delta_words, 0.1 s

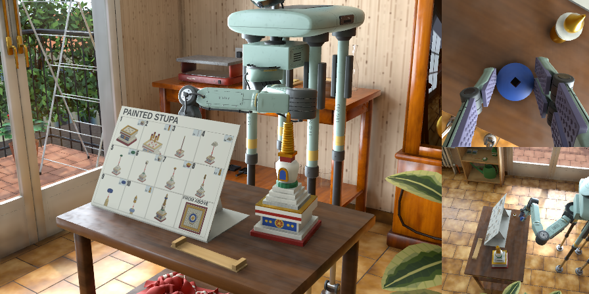R -127 580 1627, -11 92 -38, -99 -5 16, 45. Base. Camera 606, -1 29 96, 100 2 0

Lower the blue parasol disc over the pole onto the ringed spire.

R right 3 up 25 near 4 tipaway 0 close 9 B500500500
